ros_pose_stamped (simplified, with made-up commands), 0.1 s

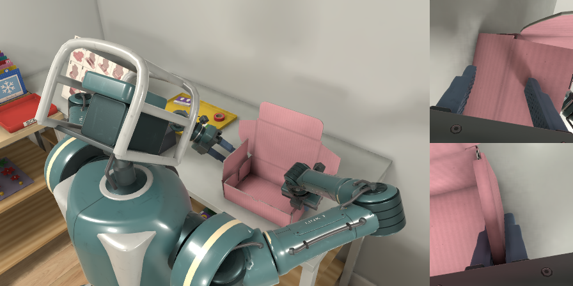R 531 -152 27, 43 4 -90, 8 -100 0, 9. L 506 129 101, 39 -70 -60, 4 -64 77, 60. Base. Camera -253 -480 882, 60 53 -60, 65 -76 -2
right_pose: {position: {x: 0.5314, y: -0.1518, z: 0.0274}, orientation: {x: -0.975, y: -0.039, z: -0.219, w: 0.010}}
right_gripper: {position: 0.0094}
left_pose: {position: {x: 0.5061, y: 0.1290, z: 0.1009}, orientation: {x: 0.888, y: 0.104, z: 0.171, w: 0.414}}
left_gripper: {position: 0.0597}
base: {forward: 0.0000, left: 0.0000, turn_left: 0.000}

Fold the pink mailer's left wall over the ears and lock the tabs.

right_pose: {position: {x: 0.5315, y: -0.1521, z: 0.0263}, orientation: {x: -0.973, y: -0.044, z: -0.225, w: 0.007}}
right_gripper: {position: 0.0079}
left_pose: {position: {x: 0.5073, y: 0.1081, z: 0.0986}, orientation: {x: 0.882, y: 0.106, z: 0.169, w: 0.427}}
left_gripper: {position: 0.0599}
base: {forward: 0.0001, left: 0.0000, turn_left: 0.000}
